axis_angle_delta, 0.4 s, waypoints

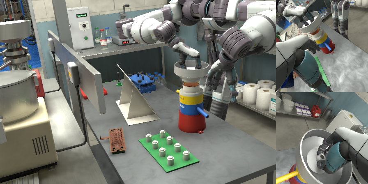R 360 359 300, -1 0 -100, -71 71 0, 11, tips 22 40 152, 35 73 155, 9 69 154. L 425 684 303, 0 0 -100, 17 99 0, 119, tips 21 22 147, 30 -137 149, 5 -138 150. Base. Camera 1121 1533 716, -35 -88 -34, -91 40 -9

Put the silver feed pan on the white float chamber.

right position: 0.1 0.4 0.1; rotation: 0.87 -0.45 -0.21 0.7; gripper: 0.0; thumb: 0.3 2.1 -0.7; index: -0.4 -1.6 -0.7; middle: 0.0 -0.5 -0.3
left position: 0.0 -0.1 0.2; rotation: 0.20 -0.98 -0.04 0.1; thumb: 0.0 0.0 0.0; index: 0.0 0.0 0.0; middle: 0.0 0.0 0.0
base: 0.0 0.0 0.0
